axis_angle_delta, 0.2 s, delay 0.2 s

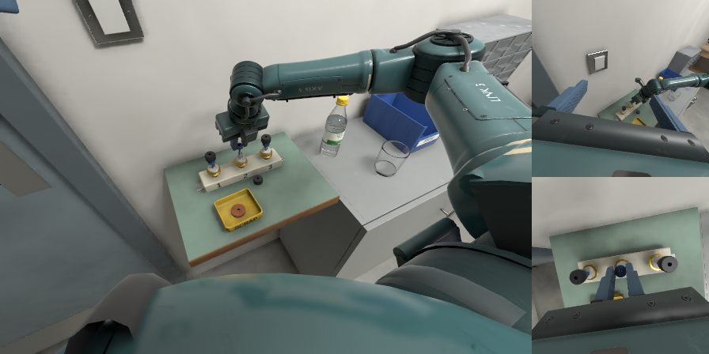R 542 -185 115, 37 2 -93, 4 -100 0, 20. L 435 91 476, 67 -67 -33, -73 -68 -10, 110. Base. Head -27 49. Camera 99 -36 511, 58 -30 -75, -46 -89 0

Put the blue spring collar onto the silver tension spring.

right position: 0.0 0.0 -0.2; rotation: 0.12 -0.99 -0.06 0.2; gripper: 1.4
left position: 0.0 0.0 0.0
base: 0.0 0.0 0.0
